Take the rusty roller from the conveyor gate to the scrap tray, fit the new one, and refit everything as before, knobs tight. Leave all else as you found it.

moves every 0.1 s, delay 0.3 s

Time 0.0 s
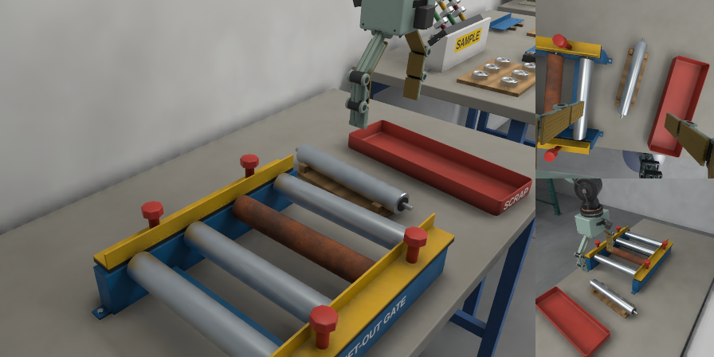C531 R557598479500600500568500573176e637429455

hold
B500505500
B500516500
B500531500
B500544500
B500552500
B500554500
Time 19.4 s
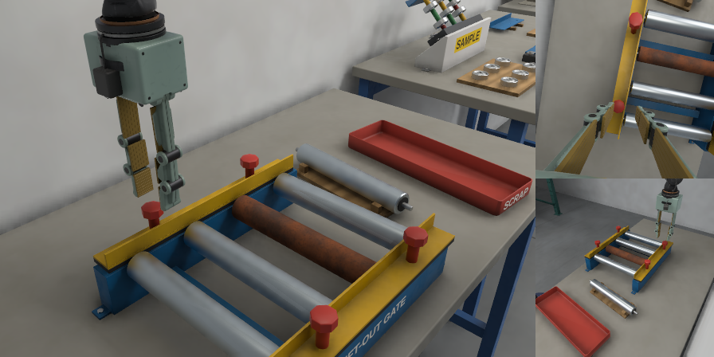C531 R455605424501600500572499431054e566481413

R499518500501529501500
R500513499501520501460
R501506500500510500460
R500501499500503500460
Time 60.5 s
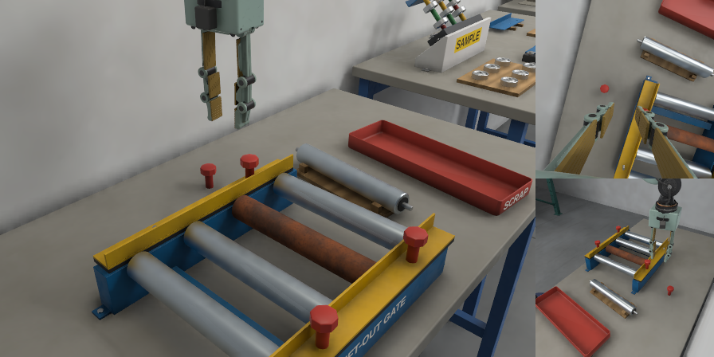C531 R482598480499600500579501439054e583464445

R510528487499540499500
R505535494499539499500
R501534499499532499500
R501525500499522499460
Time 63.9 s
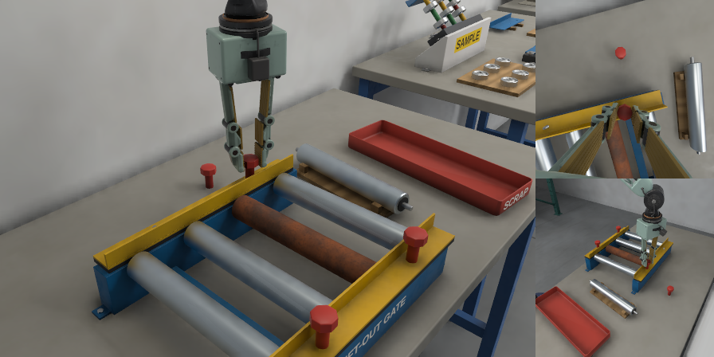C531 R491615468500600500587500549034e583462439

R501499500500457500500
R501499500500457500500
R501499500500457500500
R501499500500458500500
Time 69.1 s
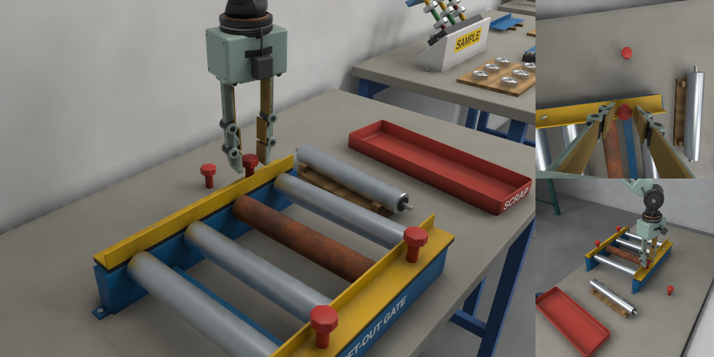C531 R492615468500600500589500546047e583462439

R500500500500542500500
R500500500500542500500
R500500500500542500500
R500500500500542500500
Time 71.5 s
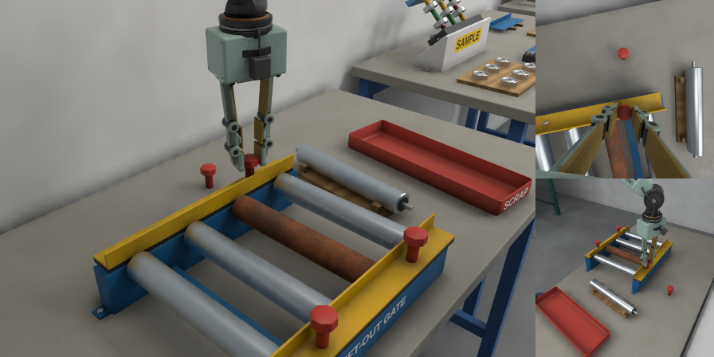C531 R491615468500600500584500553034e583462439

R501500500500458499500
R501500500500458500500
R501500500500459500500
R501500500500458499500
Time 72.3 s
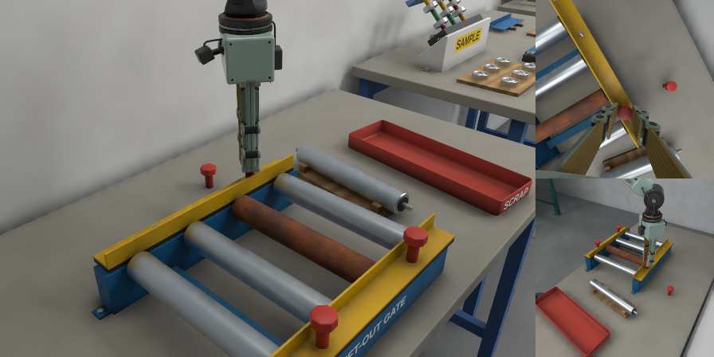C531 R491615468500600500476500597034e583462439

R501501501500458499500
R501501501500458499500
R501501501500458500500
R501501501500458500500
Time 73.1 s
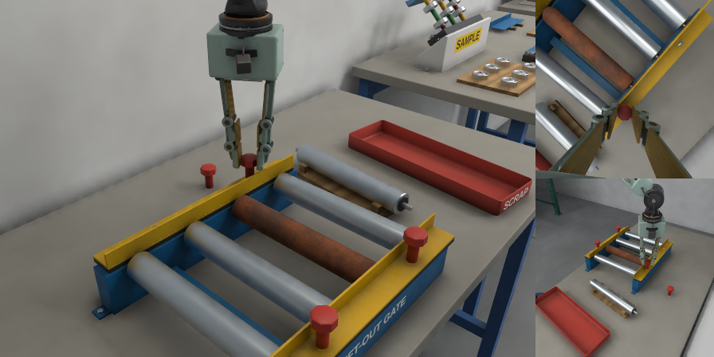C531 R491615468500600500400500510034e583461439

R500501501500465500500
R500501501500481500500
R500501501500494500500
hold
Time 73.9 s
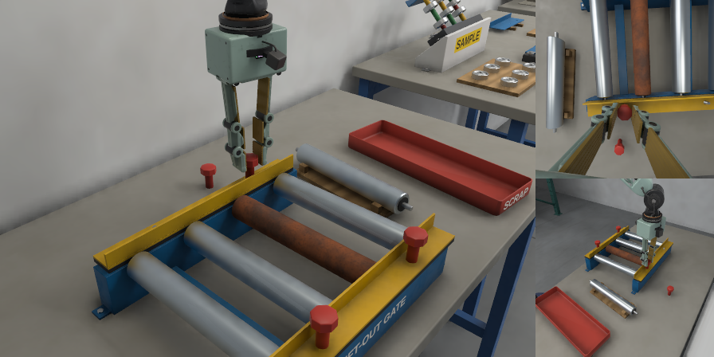C531 R492615468500600500419500442034e583462439

R500500500500542500500
R500500500500542500500
R500500500500542500500
R500500500500542499500
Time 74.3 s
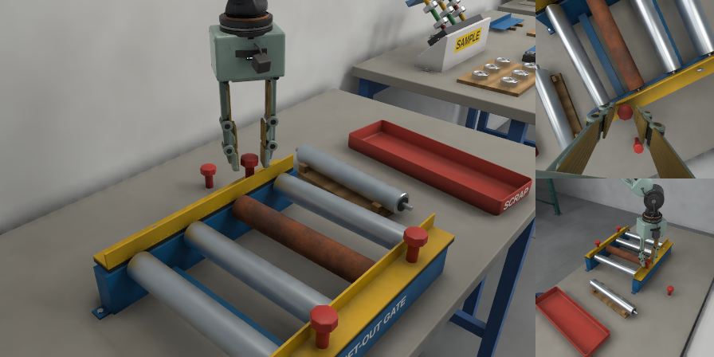C531 R492615468500600500401500485047e583462440

R500499500500542499500
R500500500501542500500
R500500500501542500500
R500500499500542500500
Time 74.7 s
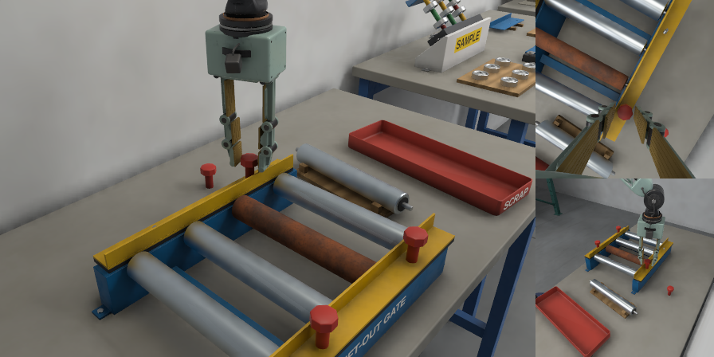C531 R492615468500600500411501546047e583462440

R500500500500541500500
R500500500500541500500
R500500500500542500500
R500501500500542500500
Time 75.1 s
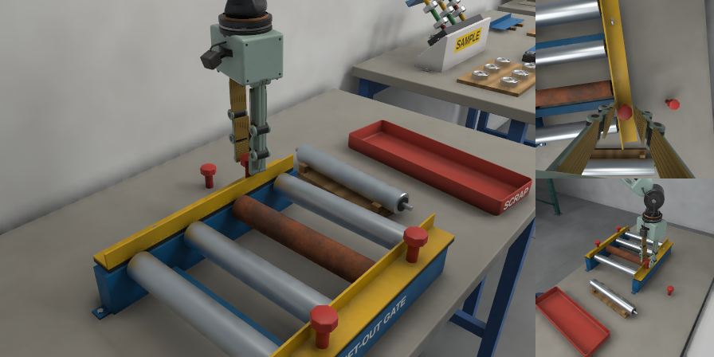C531 R492615468500600500455500589047e583462439

R500500500500541500500
R500500500500542500500
R500500500500542500500
R500500500500542500500
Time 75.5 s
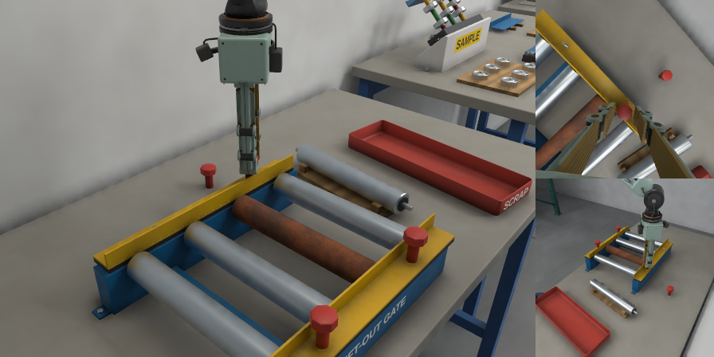C531 R492615468500600500515500599047e583462439

R500500500500542500500
R500500500500541500500
R500499500500541500500
R500500500500542500500
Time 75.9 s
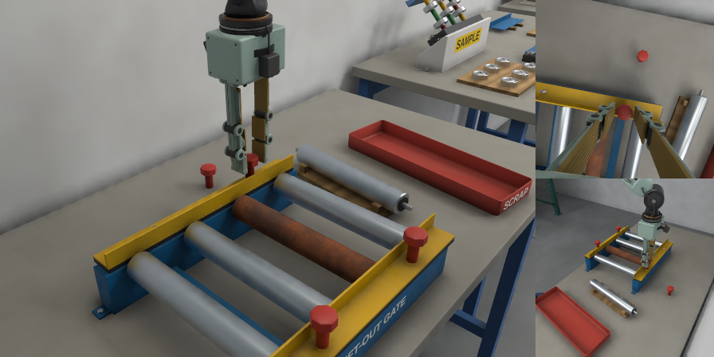C531 R492615468500600500570500571047e583462439

R500500500500542500500
R500500500500542500500
R500500500500541500500
R500500500500541500500
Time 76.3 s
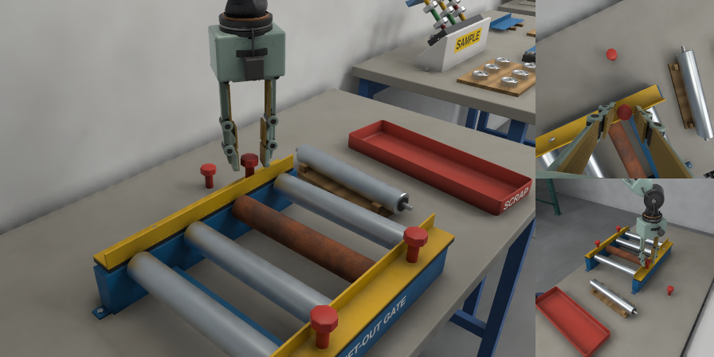C531 R492615468500600500598500518047e583462439

R500500500500542500500
R500500500500542500500
R500500500500542500500
R500500500500542500500
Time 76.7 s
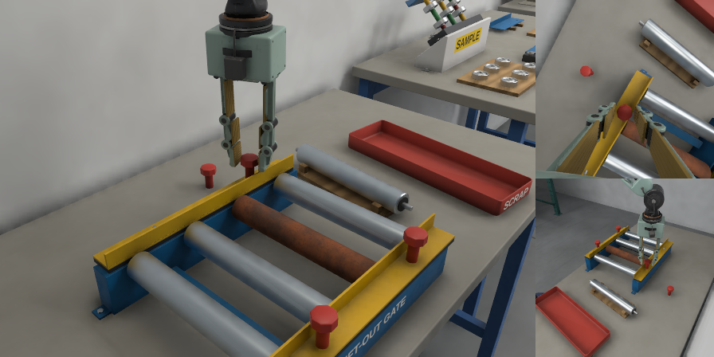C531 R492615468500600500590500457047e583462439

R500500500500538500460
R500500500500523500460
R500500500500504500460
R500500500500482500463
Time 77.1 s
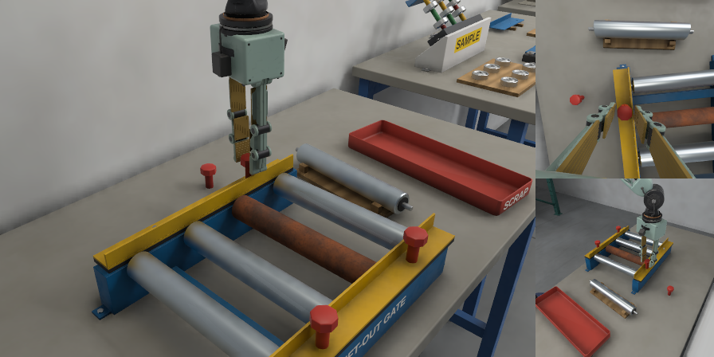C531 R492615468500600500549500413047e583462439

R500500500500466500500
R500500500500458500500
R500500500500457500500
R500500500500458500500
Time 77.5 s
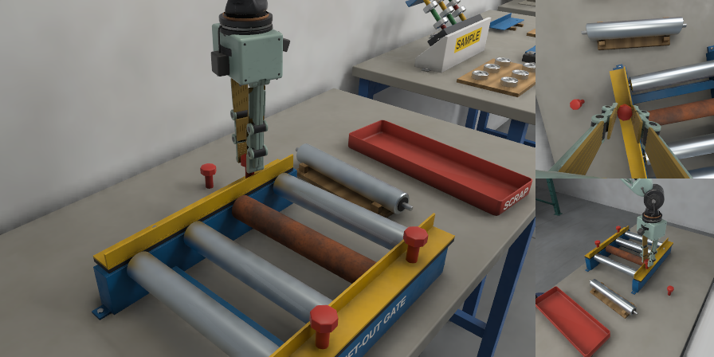C531 R492615468500600500552500415034e583462439

R500500500500459500500
R500500500500458500500
R500500500500458500500
R501500500500458500500
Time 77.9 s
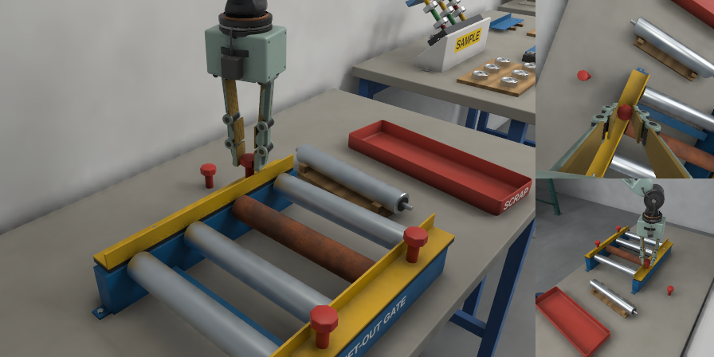C531 R492615468500600500592500462034e583462439

R501500500500458500500
R501501500500459500500
R501501500500459500500
R501501500500458500500
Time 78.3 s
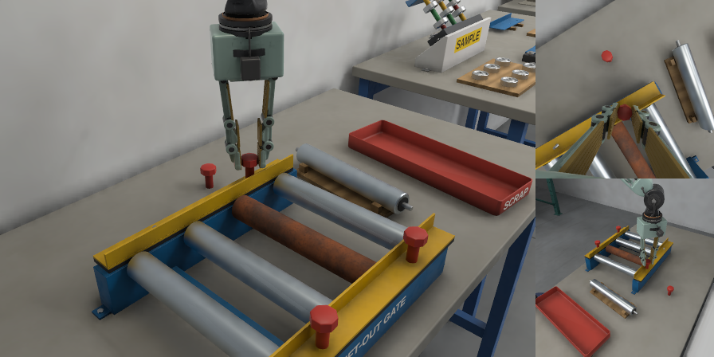C531 R491615468500600500597500523034e583462439

R501501500500458500500
R501501500500458500500
R501501500500458500500
R501501500500458500500
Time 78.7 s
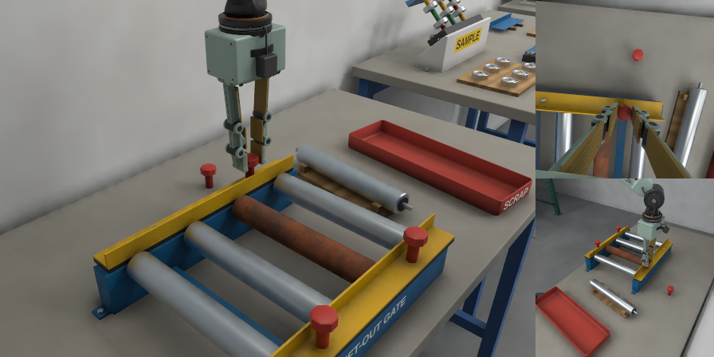C531 R491615468500600500566500575034e583462439

R501501500500459500500
R501501500500459500500
R501501500500458500500
R501501500500458499500
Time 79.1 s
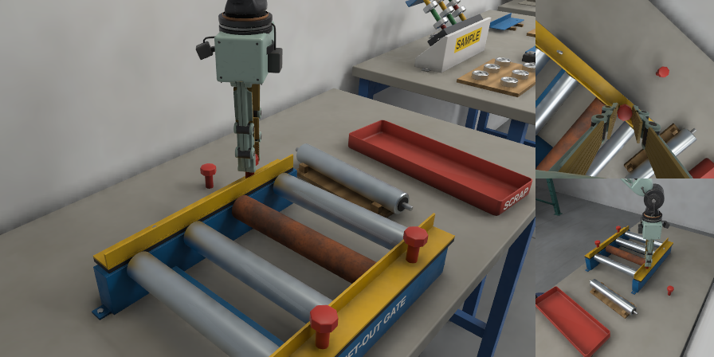C531 R491615468500600500510500600034e583462439

R501501500500458499500
R501501500500458500500
R501501501500458500500
R501501501500459499500
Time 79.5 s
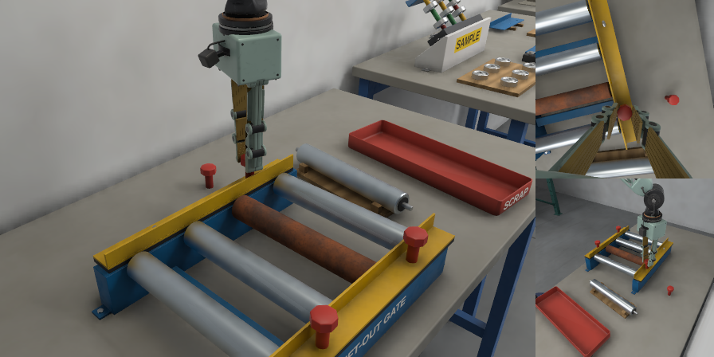C531 R491615468500600500450500587034e583462439

R501501501500459499500
R501501501500458500500
R501501501500458500500
R501501501500459499500
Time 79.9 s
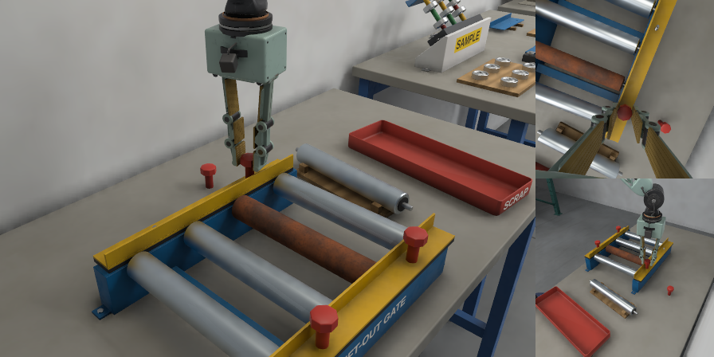C531 R491615468500600500409500542034e583461439

R501501501500458499500
R500501501500458500500
R500501501500458500500
R500501501500458500500
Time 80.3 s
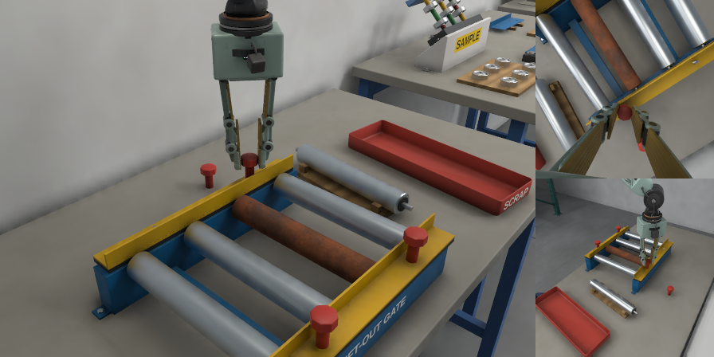C531 R492615468500600500402500481034e583461439

R500501501500458500500
R500501501500465500500
R500501500500481500500
hold
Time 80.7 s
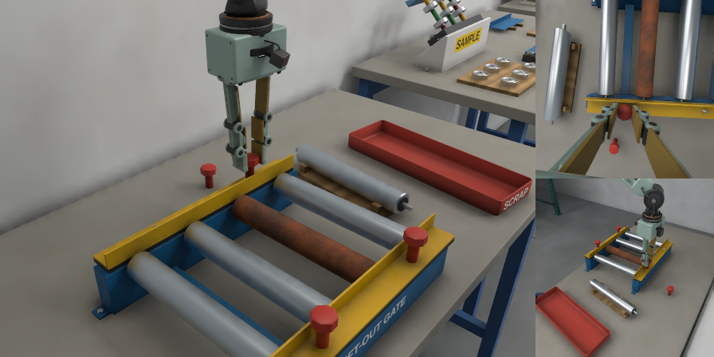C531 R492615468500600500431500427034e583461439

hold
R500501501500517500513
R500501501500534500500
R500501501501542500500
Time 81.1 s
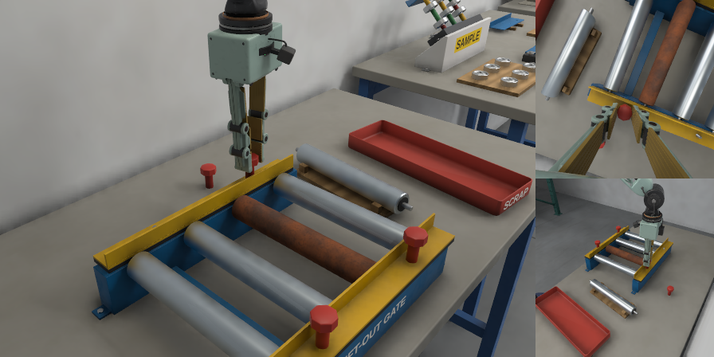C531 R492614468500600500451500413034e583462439

R500501500500543500500
R500500499500543500500
R500500500500542500500
R500499500500541500500
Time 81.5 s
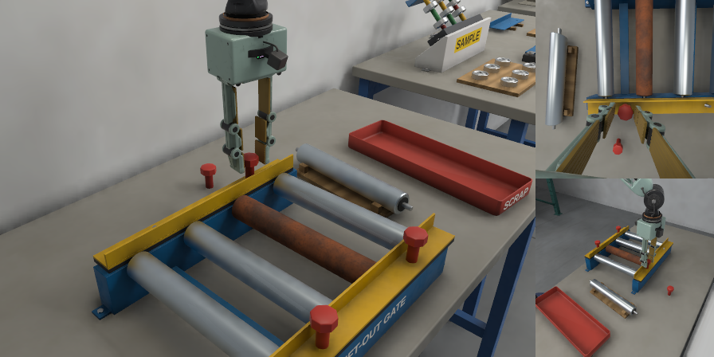C531 R492615468500600500417500445047e583462439

R500500500500542500500
R500500500500542499500
R500500500500542499500
R500500500500541500500
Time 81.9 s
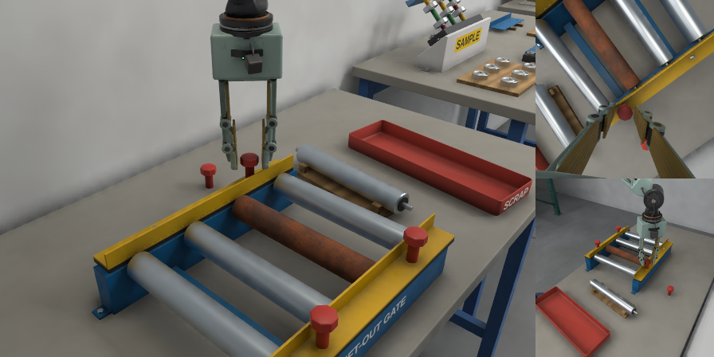C531 R492615468500600500400500504047e583461439

R500500500500542500500
R500500500500542500500
R500500500500542500500
R500500500500541500500
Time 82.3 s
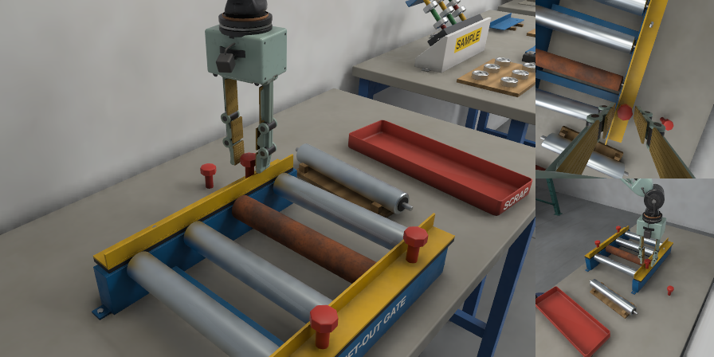C531 R492615468500600500421500561047e583462439

R500500500500541500500
R500501500500542500500
R500500500500542500500
R500499500500542499500
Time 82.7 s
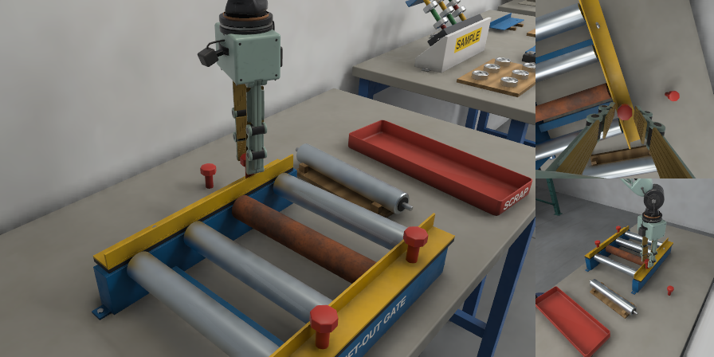C531 R492615468500600500471500596047e583462440

R500500500500541499500
R500500500500541500500
R500500500501542500500
R500500500500542500500
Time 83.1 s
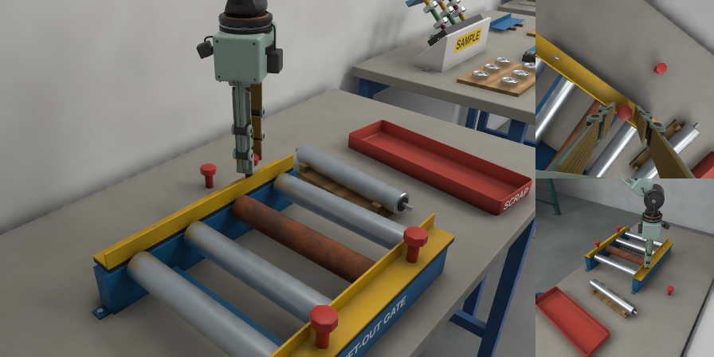C531 R492615468500600500533500595047e583462440

R500501499500542500500
R500500500500542500500
R500499500500542500500
R500500500500541500500
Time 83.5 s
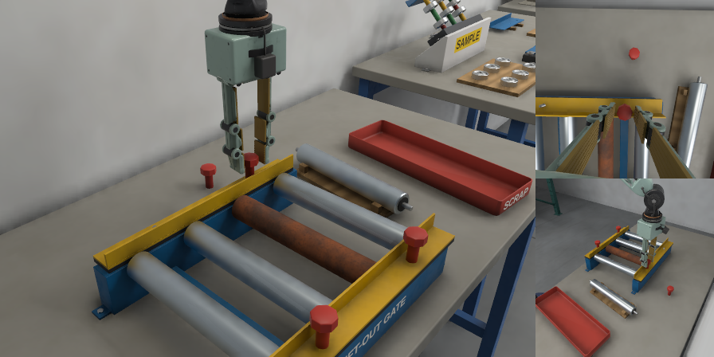C531 R492615468500600500581500558047e583462439

R500500500500541500500
R500500500500542500500
R500500500500542500500
R500500500500542500500
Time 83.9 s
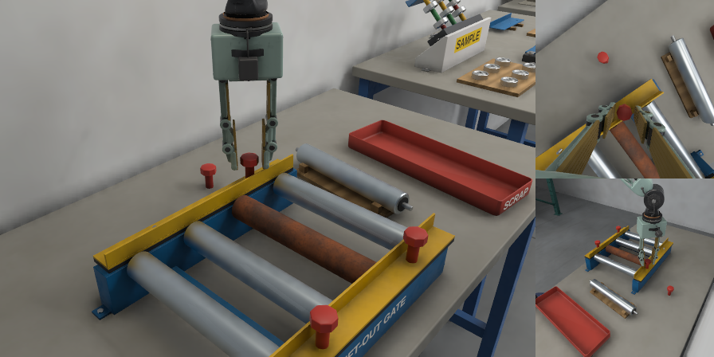C531 R492615468500600500600500500047e583462439

R500500500500541500500
R500500500500541500500
R500500500500542500500
R500500500500537500460
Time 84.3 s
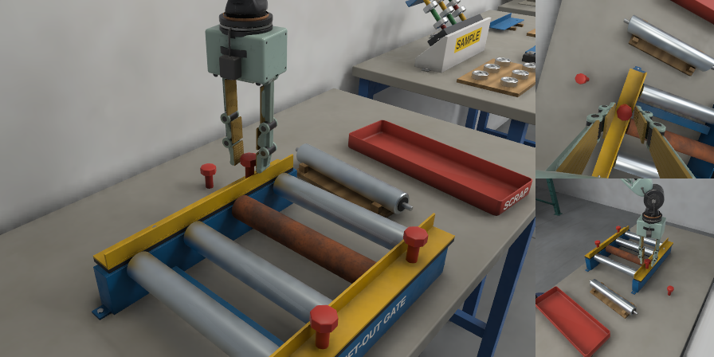C531 R492615468500600500581500441047e583462439

R500500500500521500460
R500500500500502500460
R500500500500480500462
R500500500500465500500
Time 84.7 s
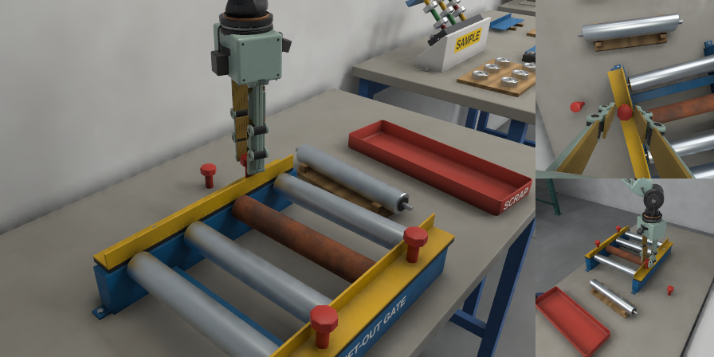C531 R492615468500600500538500407044e583461439

R500500500500458500500
R500500500500457500500
R500500500500458500500
R500500500500458500500
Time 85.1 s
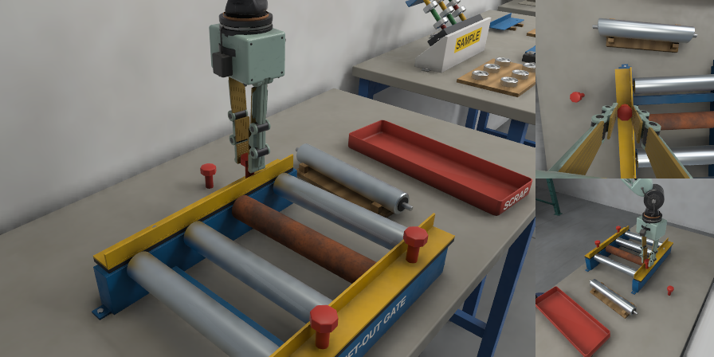C531 R492615468500600500566500424034e583462440

R500500500500458500500
R501500500500458500500
R501500500500458500500
R501500500500459500500
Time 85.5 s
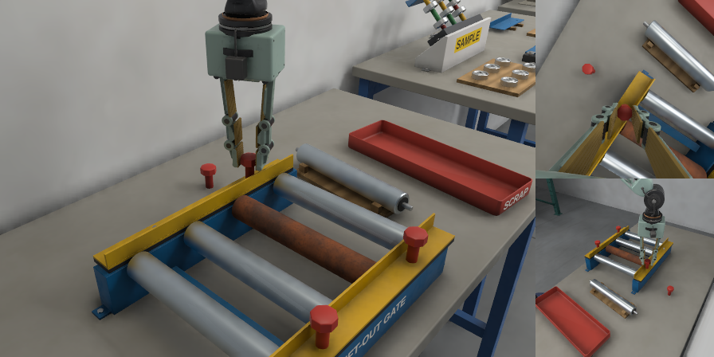C531 R492615468500600500597500477034e583462439

R501501500500459500500
R501501500500458500500
R501501500500458500500
R501501500500458500500
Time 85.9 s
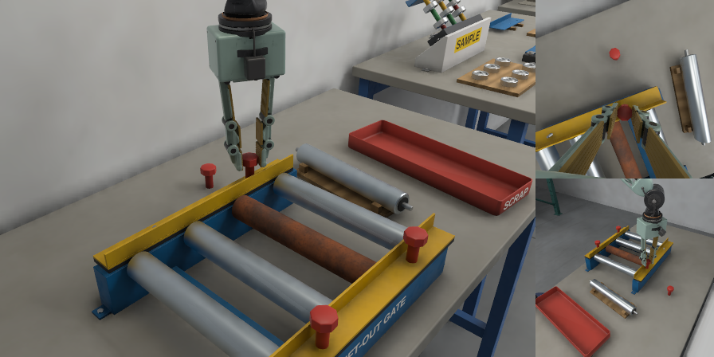C531 R491615468500600500592500538034e583462439

R501501500500458500500
R501501500500458500500
R501501500500458500500
R501501500499459500500
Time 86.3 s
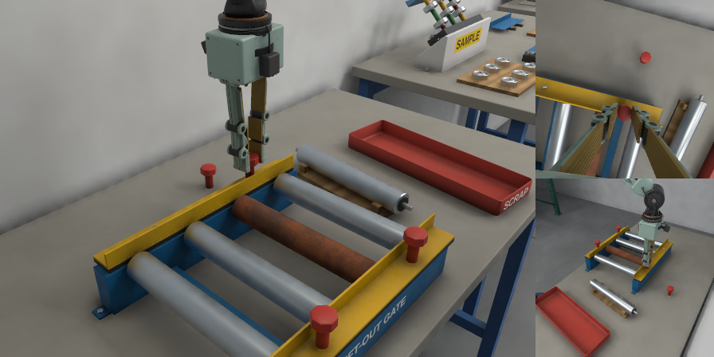C531 R491615468500600500553500585034e583462439

R501501500499458500500
R501501500500458500500
R501501500499458500500
R501501500499458499500
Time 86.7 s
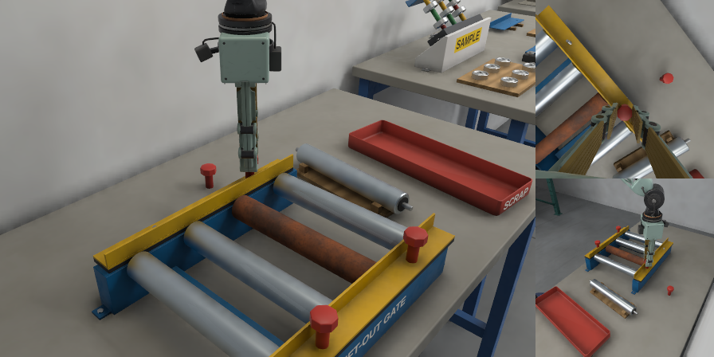C531 R491615468500600500494500600034e583462439

R501501501500458499500
R501501500500458499500
R501501500499459499500
R501501500500458499500
